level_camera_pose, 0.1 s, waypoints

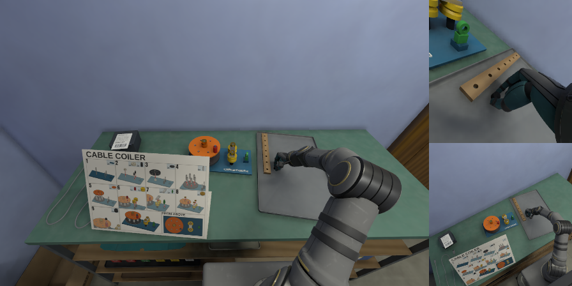R 294 657 549, -17 99 -1, -2 1 100, 5, tips 13 27 104, 13 53 105, 5 37 62. Base. Camera 674, 0 68 74, 100 0 0
R574664387483599499498501600005t500500500i500500500m500500500 B500500500

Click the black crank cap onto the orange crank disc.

R573663387483599499498501600000t501510497i502491497m500500497
